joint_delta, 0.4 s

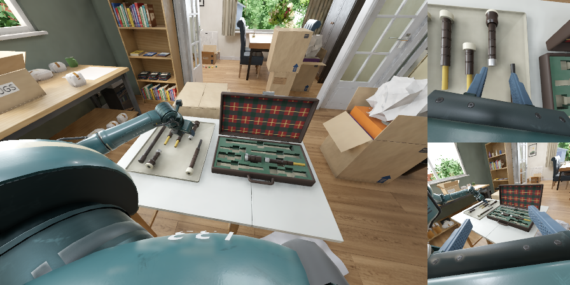R joints -21 37 58 128 -49 81 -48, 296 -319 341, 50 86 -7, 86 -50 6, 110. L joints 19 62 -21 102 -133 66 31, 517 428 93, 55 8 -83, 14 -99 0, 43. Torso joints 357. Base. Head 30 43. Camera 101 42 540, 63 37 -68, 50 -86 0

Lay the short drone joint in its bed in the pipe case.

L445528534456468469578500 E500500
